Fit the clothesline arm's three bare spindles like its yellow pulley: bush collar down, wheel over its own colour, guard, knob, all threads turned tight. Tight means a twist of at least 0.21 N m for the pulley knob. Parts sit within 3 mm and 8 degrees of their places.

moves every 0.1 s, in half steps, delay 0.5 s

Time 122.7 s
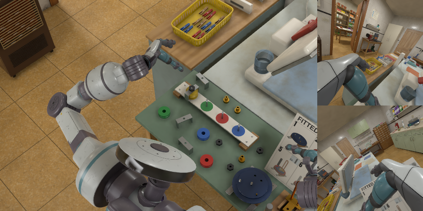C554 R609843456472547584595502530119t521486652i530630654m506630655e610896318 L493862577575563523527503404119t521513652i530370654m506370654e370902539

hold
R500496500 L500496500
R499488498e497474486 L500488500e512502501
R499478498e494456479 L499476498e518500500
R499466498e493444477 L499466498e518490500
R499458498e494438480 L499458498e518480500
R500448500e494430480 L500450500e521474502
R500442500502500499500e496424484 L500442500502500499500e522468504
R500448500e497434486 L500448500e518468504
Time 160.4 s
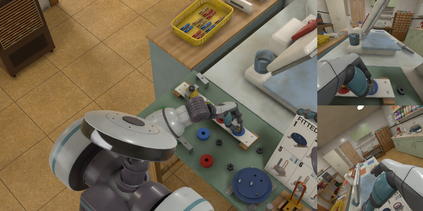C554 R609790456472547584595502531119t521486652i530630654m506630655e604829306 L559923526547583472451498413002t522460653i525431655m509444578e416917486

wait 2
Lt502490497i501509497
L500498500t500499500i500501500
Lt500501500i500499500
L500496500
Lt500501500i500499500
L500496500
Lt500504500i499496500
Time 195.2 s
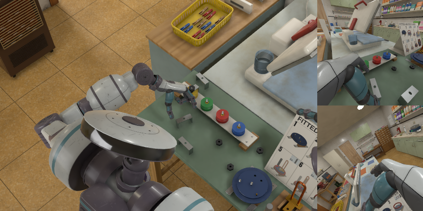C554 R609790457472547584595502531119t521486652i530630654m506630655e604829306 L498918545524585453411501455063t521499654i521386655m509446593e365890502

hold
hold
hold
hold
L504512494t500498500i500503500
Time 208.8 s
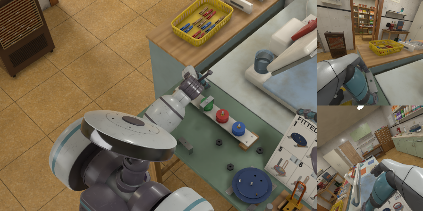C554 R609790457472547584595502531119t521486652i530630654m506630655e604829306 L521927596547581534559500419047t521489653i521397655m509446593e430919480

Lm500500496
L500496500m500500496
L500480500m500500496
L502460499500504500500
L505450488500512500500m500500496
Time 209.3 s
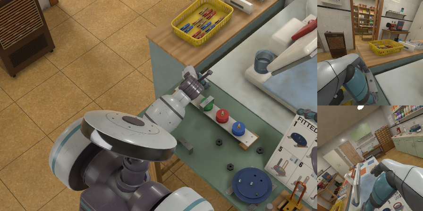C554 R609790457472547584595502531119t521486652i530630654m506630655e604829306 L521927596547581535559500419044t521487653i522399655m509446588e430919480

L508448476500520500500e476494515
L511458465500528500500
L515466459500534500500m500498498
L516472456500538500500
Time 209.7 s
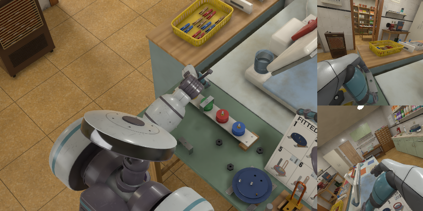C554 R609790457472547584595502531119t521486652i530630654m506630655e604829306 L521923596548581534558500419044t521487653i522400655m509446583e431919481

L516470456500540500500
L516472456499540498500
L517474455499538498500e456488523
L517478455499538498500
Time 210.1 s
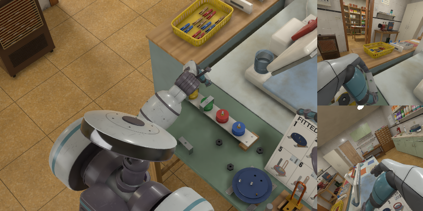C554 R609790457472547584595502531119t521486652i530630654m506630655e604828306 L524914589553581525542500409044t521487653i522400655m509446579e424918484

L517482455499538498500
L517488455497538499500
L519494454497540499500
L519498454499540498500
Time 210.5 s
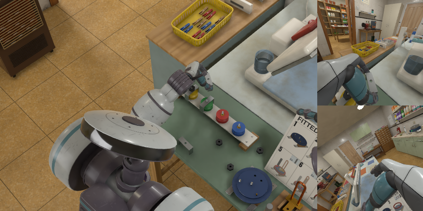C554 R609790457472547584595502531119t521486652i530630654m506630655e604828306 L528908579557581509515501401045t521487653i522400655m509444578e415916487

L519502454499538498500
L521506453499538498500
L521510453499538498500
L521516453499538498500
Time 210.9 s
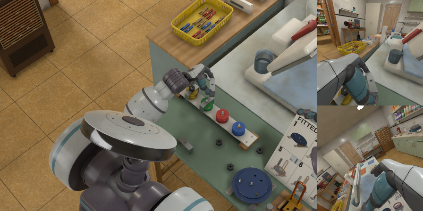C554 R609790456472547584595502531119t521486652i530630654m506630655e604829306 L533905567557581490483500401045t521487653i522400655m509444578e408913492

L521518453499538498500
L518516457499534498500
L517512462498530501500
L516512469498526501500
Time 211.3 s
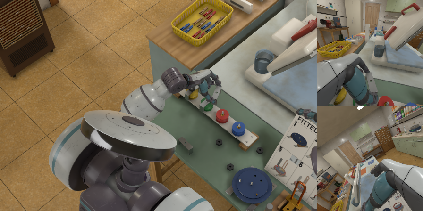C554 R609790457472547584595502531119t521486652i530630654m506630655e604829306 L537906557554581477460500408045t521487653i522400655m509444578e403910496

L514510475499522498500
L508514485499514498500
L503518492
L500514496500502500500
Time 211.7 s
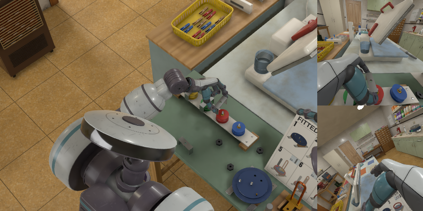C554 R609790457472547584595502531119t521486652i530630654m506630655e604829306 L540910547546581464439500421045t521487653i522400655m509444578e401907500

hold
hold
hold
hold
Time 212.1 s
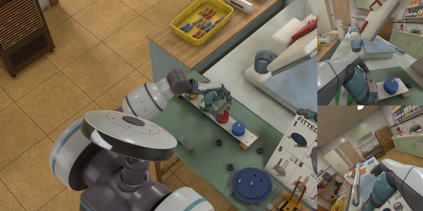C554 R609790457472547584595502531119t521486652i530630654m506630655e604829306 L542914543542581459430500428045t521487653i522400655m509444578e402906501

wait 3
L502502499497500499500
L502506499
L502508499
L500510500
L500512500
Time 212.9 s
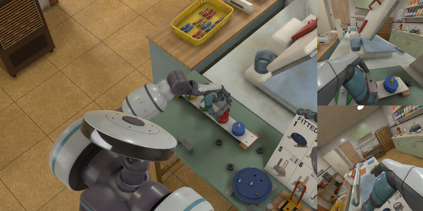C554 R609790457472547584595502531119t521486652i530630654m506630655e604829306 L542914543542581459430500428045t521487653i522400655m509444578e401907501

L499512498t502480499i501518498
L499510498
L500510500
L500512500
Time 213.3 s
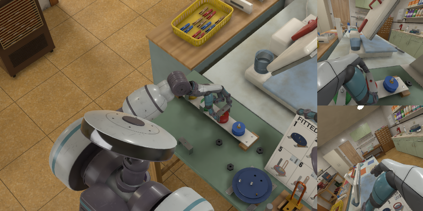C554 R609790457472547584595502531119t521486652i530630654m506630655e604829306 L543915543543580458430500428045t521487653i522400655m509444578e402907500

L500512500
L500510500
L500510500
L500512500
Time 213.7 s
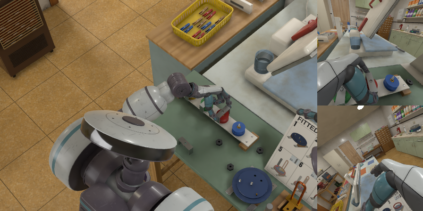C554 R609790457472547584595502531119t521486652i530630654m506630655e604829306 L542918543543580458430500428045t522487653i521400655m509444578e401908499

L500508500
hold
L500500500
hold
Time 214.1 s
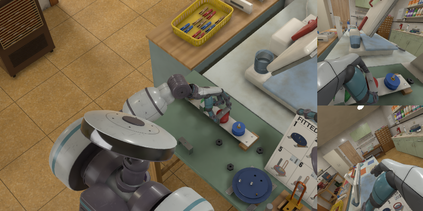C554 R609790457472547584595502531119t521486652i530630654m506630655e604829306 L542920543542580458430500428045t522487654i521400655m509444578e401908498

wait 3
Lt500481498
Lt500489499i501510499
Lt500499500i500501500
L500498500t500501500i500499500
hold
L500496500t500501500i500499500
hold
L500496500t500504500i500496500
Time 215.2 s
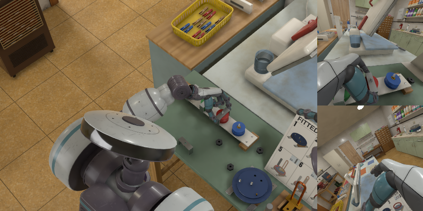C554 R609790456472547584595502531119t521486652i530630654m506630655e604829306 L542921543542580458430500428047t522489653i520398655m509444578e401908498

Lt500508500i500492500m500501506
L497490504t500510500i501489500m500502509
L494474505t500507500m500501510
L486462503500494500500t500503500m500500507
L476464492500486500500m500500505
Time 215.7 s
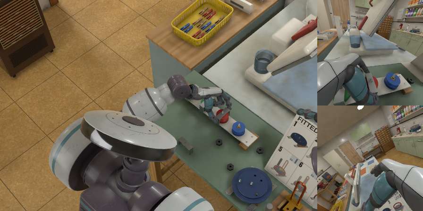C554 R609790456472547584595502531119t521486652i530630654m506630655e604829306 L542920543543580458430500428050t522490653i520396655m509444578e401908498

L466478482499478503500t500499500m500500504
L463490472499470503500
L463502463499466503500
L464506460499464503500
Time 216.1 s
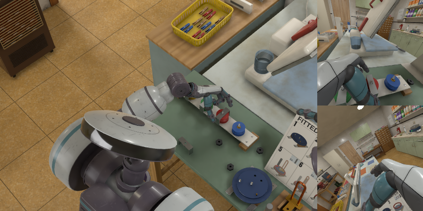C554 R609790457472547584595502531119t521486652i530630654m506630655e604829306 L541915544543580459431500427064t522499653i521386655m509446589e400907500

L462506461500464504500
L462506461502464504500
L462506461502464504500
L464506460500464504500
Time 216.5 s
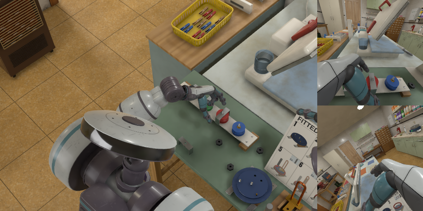C554 R609790457472547584595502531119t521486652i530630654m506630655e604829306 L534913538550581468448499415063t522499653i521386655m509446593e394912490

L464506460500464504500
L466506459500464504500
L466506459500464504500e513522417
L465506462500464504500e515518420
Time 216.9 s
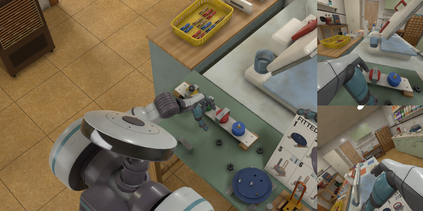C554 R609790457472547584595502531119t521486652i530630654m506630655e604829306 L526914531555582483472498404063t522499653i521386655m509446593e392919473

L465508462500464504500e519516418
L466508459500464504500e516512426
L466508459500464504500e505504453
L466506461500464504500e498500474
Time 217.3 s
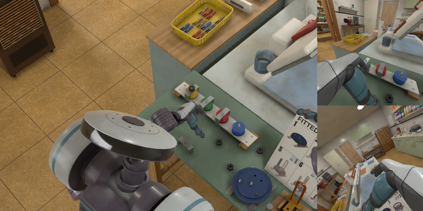C554 R609790456472547584595502531119t521486652i530630654m506630655e604829306 L517915522556583499502498400063t522499653i521386655m509446593e394924454

L466508461500464504500e497500486
L467508463500464504500e506502481
L470506464500466504500e516504465
L474506466499470503500e523504452
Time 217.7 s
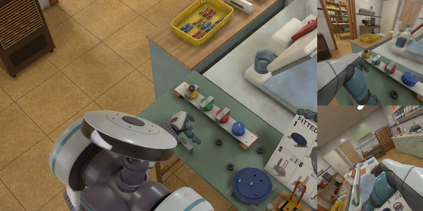C554 R609790456472547584595502531119t521486652i530630654m506630655e604829306 L509916514552584514529498404063t522499653i521386655m509446593e395926440

L476506470497474504500e522502455
L481506476498478505500
L490508485499484503500
L497518495499490503500
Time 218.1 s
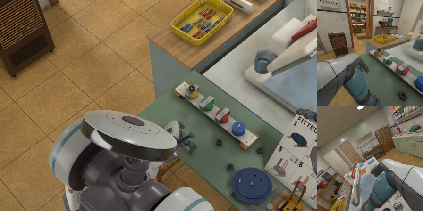C554 R609790457472547584595502531119t521486652i530630654m506630655e604829306 L502917508546585526550499413063t522499653i521385655m509446593e396926434

L502516499
L503508501
L502504499500500500500
hold
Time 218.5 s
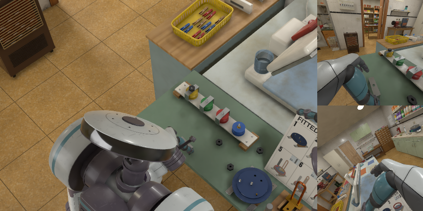C554 R609790456472547584595502531119t521486652i530630654m506630655e604828306 L498918504540585533563500422063t522499653i521385655m509446593e399927426

L500500500
hold
hold
hold
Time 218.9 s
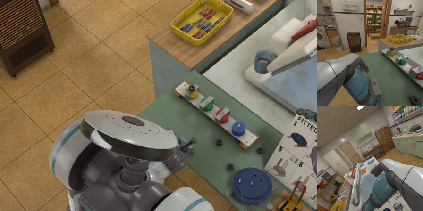C554 R609790457472547584595502531119t521486652i530630654m506630655e604828306 L498921504539586533565500424063t522499653i521385655m509446593e400927425

hold
L505510504t500498500i500503500
L510520511t500496500i500505500
L513526511i500505500
L513524511t500496500i500505500e502502508
L509520509t500496500i500505500e500502509
L505514506t500496500i500505500e501500506
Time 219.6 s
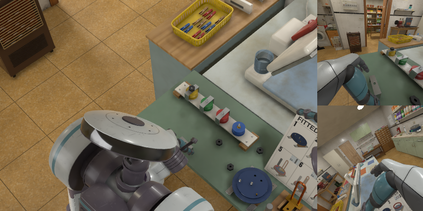C554 R609790456472547584595502531119t521486652i530630654m506630655e604828306 L498921504539586533565500424062t522498653i521386655m509446593e400927425

Lt500496500i500505500
Lt500496500i500505500
Lt500496500i500505500
Lt500496500i500501500
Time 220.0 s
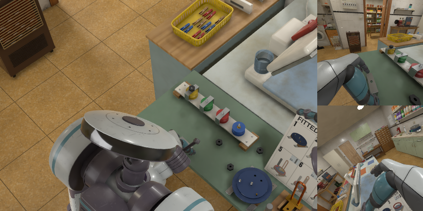C554 R609790457472547584595502530119t521486652i530630654m506630655e604829306 L501926506539586533565500424054t522494653i521393655m509446593e400927426

Lt500498500i500503500
Lt500491500i501510500m500500497
Lt501485499i502517499m500501496
Lt501482499i502518498
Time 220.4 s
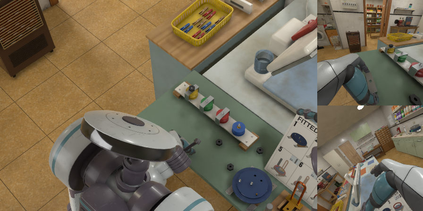C554 R609790457472547584595502531119t521486652i530630654m506630655e604829306 L501927507539586533565500424047t522489653i521398655m509446593e400927426

Lt501480498i502519498m500500496
Lm500500496
L500498500m500500496
L500482500m500500496
L503462501
L514452506501508502500m500500496
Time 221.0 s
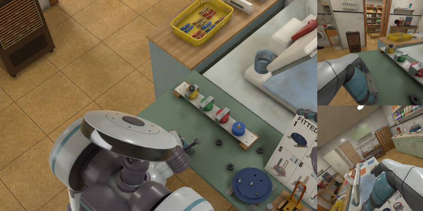C554 R609790457472547584595502531119t521486652i530630654m506630655e604829306 L501927507539586533565500424045t522488653i522400655m509446588e400927426

L526452511501518502500e518504545
L535460516500528500500m500499497e509502556
L543470518500534500500e502500557
L548476518500536500500e503498559
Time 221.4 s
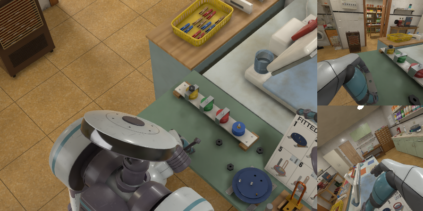C554 R609790457472547584595502531119t521486652i530630654m506630655e604829306 L501923507539586533565500424044t521488653i521400655m509446583e402927426

L548476518500536500500m500499499e504496561
L548478518499536498500e504496561
L550478519499536498500e505494563
L550480519499538498500e506492564
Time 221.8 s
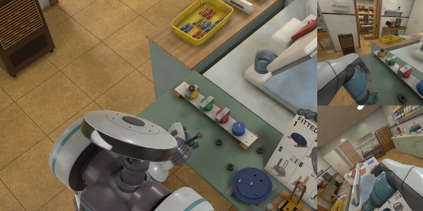C554 R609790457472547584595502531119t521486652i530630654m506630655e604829306 L510914510545586524547501412045t521488653i521400655m509445580e405928437

L551480521500538500500e507490566
L551484521500536500500e509488565
L553484520501536497500e509484565
L553490520499536498500e508484563
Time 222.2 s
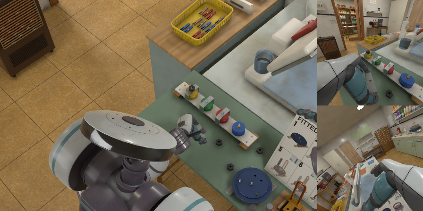C554 R609790456472547584595502530119t521486652i530630654m506630655e604829306 L520910513549586513525501403045t521488653i521400655m509444579e407927450

L551492521499536498500e511482564
L554492522499538498500
L555494519499538498500
L556494521499536498500
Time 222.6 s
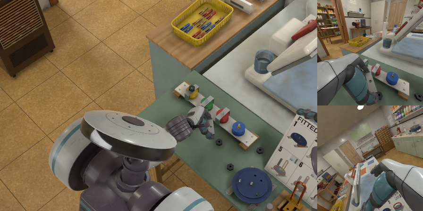C554 R609790457472547584595502530119t521486652i530630654m506630655e604828306 L531907516550586500498501400045t521488653i521400655m509444579e410924465

L556498521499536498500
L556500521499536498500
L553500520499534498500
L548504518499532498500
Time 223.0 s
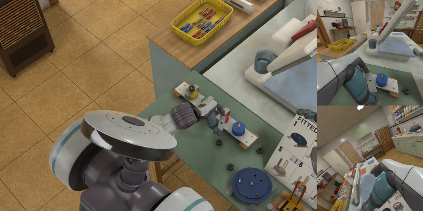C554 R609790457472547584595502530119t521486652i530630654m506630655e604829306 L542905520548587486471500404045t521488653i521400655m509444579e413920478

L539512514499528498500
L525526510499522498500
L513536507500518500500
L504536503500514500500
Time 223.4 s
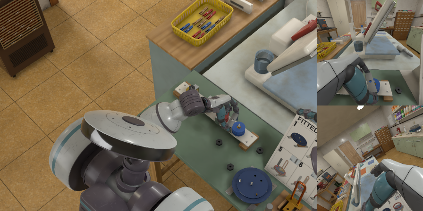C554 R609790457472547584595502530119t521486652i530630654m506630655e604829306 L554905524543587474448500415045t521488653i521400655m509444579e419915491

L501528502499508498500
L500516500
L500506500
hold
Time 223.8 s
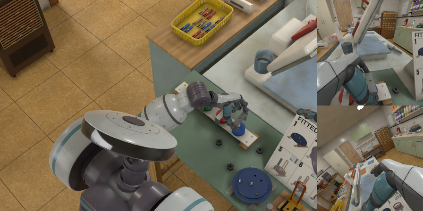C554 R609790457472547584595502530119t521486652i530630654m506630655e604829306 L560910526537587466433500426045t521488653i521400655m509444579e420911497

hold
hold
hold
hold
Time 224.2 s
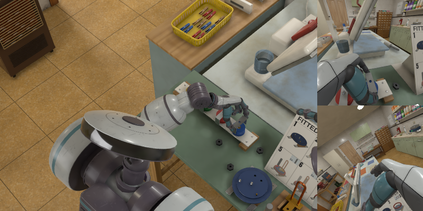C554 R609790457472547584595502531119t521486652i530630654m506630655e604829306 L560914526536586465431500428045t521488653i521400655m509444579e419912496

L499500498
L499502498502502499500
L499504498
L499508498
L499512498
L500512500
L500510500
L500510500
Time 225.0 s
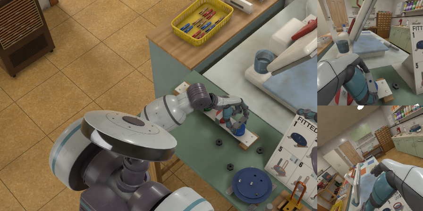C554 R609790457472547584595502531119t521486652i530630654m506630655e604829306 L560914526537586465430501429045t521488653i521400655m509444579e419912496

L500512500t503481499
L500512500
L500512500
L500512500
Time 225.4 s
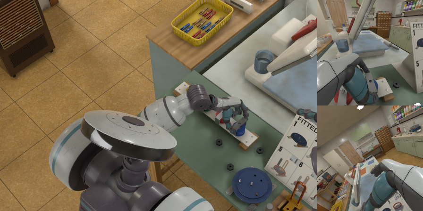C554 R609790457472547584595502531119t521486652i530630654m506630655e604829306 L560917526537586465430501429045t521488653i521400655m509444579e418912495

L500510500
L500510500t500481499
L500500500
L500498500
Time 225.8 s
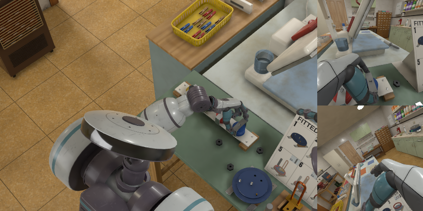C554 R609790457472547584595502531119t521486652i530630654m506630655e604829306 L560920526537586465430501429045t523488653i521400655m509444579e417913494

hold
hold
hold
hold
